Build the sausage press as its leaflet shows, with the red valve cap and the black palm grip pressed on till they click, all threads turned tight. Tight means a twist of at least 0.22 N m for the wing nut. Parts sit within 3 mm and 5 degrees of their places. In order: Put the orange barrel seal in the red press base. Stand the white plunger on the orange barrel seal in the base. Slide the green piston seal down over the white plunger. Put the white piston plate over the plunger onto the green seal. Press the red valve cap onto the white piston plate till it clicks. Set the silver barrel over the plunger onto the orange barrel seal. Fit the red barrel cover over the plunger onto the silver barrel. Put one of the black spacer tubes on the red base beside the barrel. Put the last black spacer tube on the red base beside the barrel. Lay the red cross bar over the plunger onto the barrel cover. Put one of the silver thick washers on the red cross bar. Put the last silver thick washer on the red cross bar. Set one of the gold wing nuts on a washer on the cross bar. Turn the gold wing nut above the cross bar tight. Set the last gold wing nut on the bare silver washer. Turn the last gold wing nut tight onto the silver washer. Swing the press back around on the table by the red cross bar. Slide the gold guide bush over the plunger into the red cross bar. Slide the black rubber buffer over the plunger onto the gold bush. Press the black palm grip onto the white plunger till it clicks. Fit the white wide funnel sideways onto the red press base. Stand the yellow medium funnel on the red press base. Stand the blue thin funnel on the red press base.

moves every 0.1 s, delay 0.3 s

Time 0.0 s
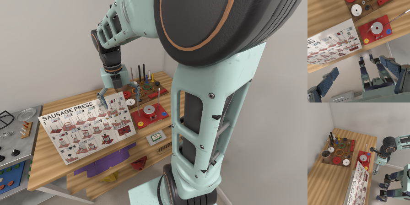C545 R463599348500600499593500537138e516502284

hold
B501502501
B503506502
B505512505
B508517507
B511523509
B513527511
B515531513
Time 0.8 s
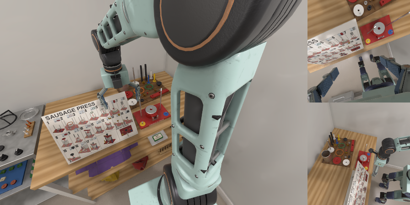C545 R463599348500600499593500537138e516502284

B516533514
B517536515
B516536515
B516535514
B516535514
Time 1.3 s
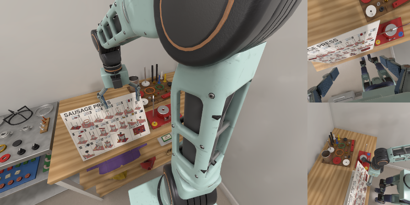C545 R463599348500600499593500537138e518502283

B515532513
B513529512
B511524510
B509519508
B507514506
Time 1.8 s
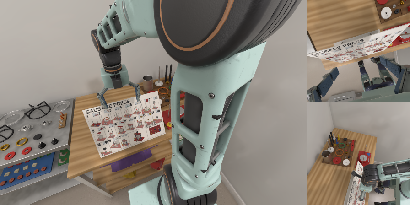C545 R464599348500600499593500537138e518502284

B504508504
hold
hold
R503491505
R506483513
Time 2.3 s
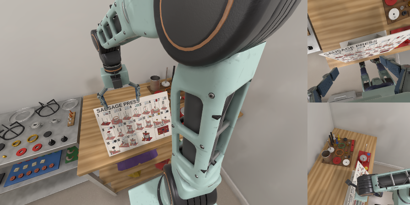C545 R464599348500600499593500537138e516502284

R512483526501501500500
R519490538503501501500
R524500544504502501500
R526508543505503502500
R527513543506504502500
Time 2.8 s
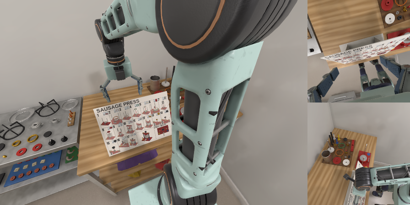C545 R467593357500600501593500536138e516502285

R527515543507504502460
R527518543507504502460
R526519542507504502460
R525520542508504502460
R524520542508504501460
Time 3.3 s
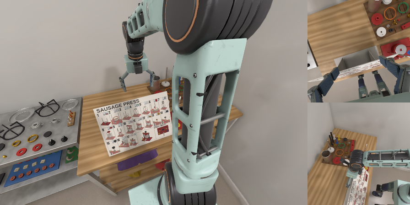C545 R481599380496599510595500530131e518505295

R523521542508504501460
R522522541508503502460
R522523541509503502460
R522524542509503502463
R521524541508503501500
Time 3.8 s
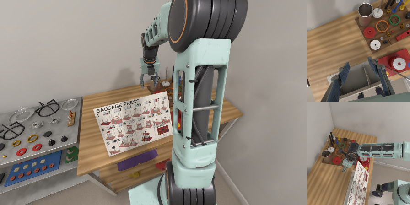C545 R493609401495598521597500524069e521509307

R521524541508503501500
R521525540508503501500
R522525539507503501500
R523526539507503501500
R523526538506503501500
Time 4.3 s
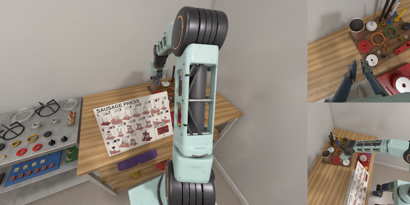C545 R506623425493593536598500518017e524518321

R524528538506503501500
R524529537506502501500
R522531534506502500500
R520533532506502500500
R515537528506501501500
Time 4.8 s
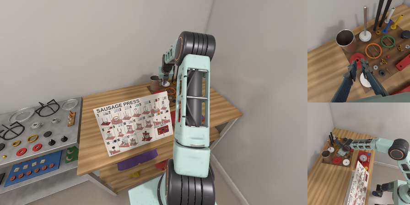C545 R519638446494589546599500513017e529532336

R512538523506501501500
R507530515505501500500
R502521508504500500500
R499511503
hold
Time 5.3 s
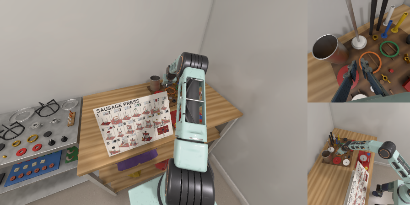C545 R528657461494584554599500510017e535550348

hold
R499499500
hold
hold
hold
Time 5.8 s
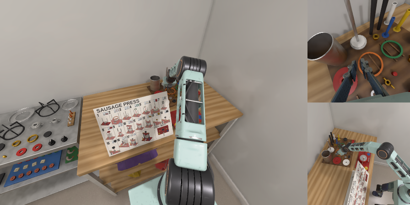C545 R528661463494582556599500510017e535555350

R499500501
hold
R499500500
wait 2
R498508499
R497516499
R497518499
R499513500501500501500
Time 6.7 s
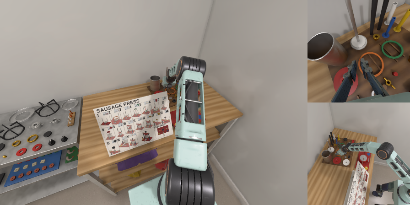C545 R528661463494582556599500510017e535555350

R500507500
R501503499500500500500
R500501500
hold
hold
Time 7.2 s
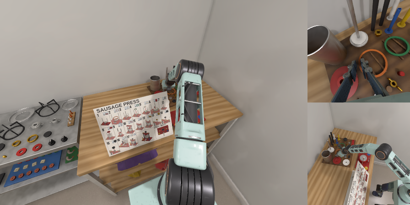C545 R527667463493582557599501510017e535559351

R500500500500500500483
hold
hold
hold
hold
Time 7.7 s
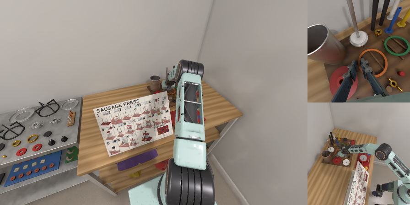C545 R527668463494582557599500511016e535559352

hold
hold
hold
R502488498498498500500
R504474496495495499500
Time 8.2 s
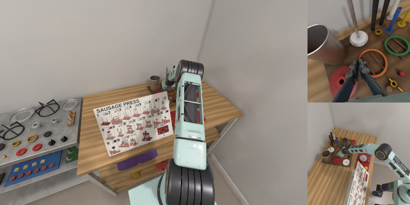C545 R527668463494582557599500511005e535559352

R507460492493491499500
R509455486491488499500
R512459474492485499500
R514465463495482499500e535472474
R515474456497480499500e539473469
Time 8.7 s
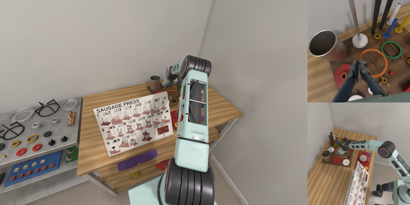C545 R529656460490586550598500520005e539554349

R515479453498480499500
R514484451498480500500
R514487449499480501500
R514491448499481501500
R513494448500481501500
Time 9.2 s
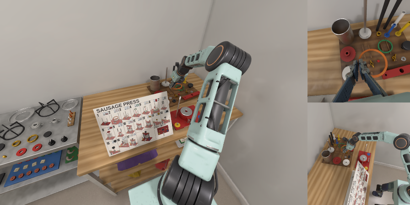C545 R536640439478589539586499551005e556540335

R511501447500480502500
R510508447501480503500
R511513450501480504500
R512515454501480504500
R515517460500480503500
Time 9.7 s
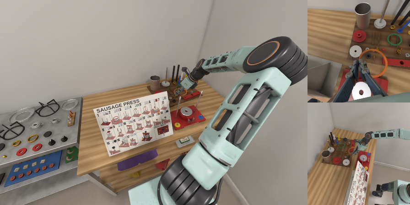C545 R544637411464589529563500578005e572532316

R517517464500481502500
R519518467500481502500
R520518469500483503500
R517516476501489505500e522524487
R513513481501494506500
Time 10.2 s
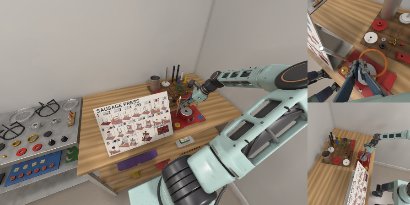C545 R552645389451586515531500595005e588538303

R507507490
R502503497500499501500
hold
hold
hold
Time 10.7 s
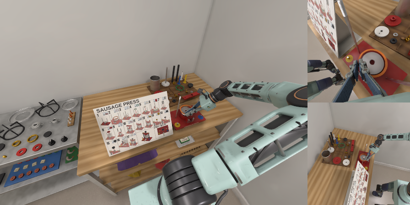C545 R559651379443581509516501599005e598549297

hold
R501504502498500500500
R501508503496500500500
R500507503493500501500
R500503502491500501500
R500501501494500501500
